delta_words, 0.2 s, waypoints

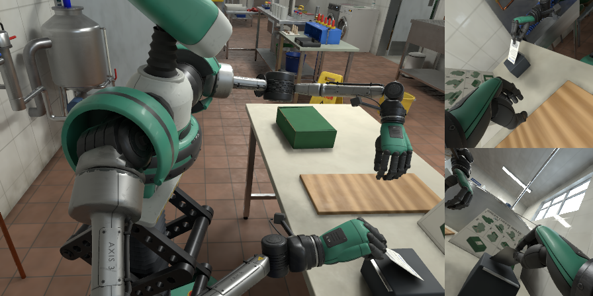R 337 483 463, 86 50 7, 50 -87 4, 0, tips 15 44 123, 18 53 125, 6 44 63, -10 41 57, -22 41 51. L 459 479 745, -1 100 0, 13 0 99, 26, tips 15 -26 124, 21 -67 125, 4 -68 125, -12 -68 121, -27 -70 109. Base. Camera 1402, 2 49 87, 100 -3 0

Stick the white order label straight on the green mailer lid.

R left 2 up 39t502517492i503479489m500500500r499500500l500500500 L right 0 open 1t500500501i500500500m500500500r500500500l500500500 B500500500
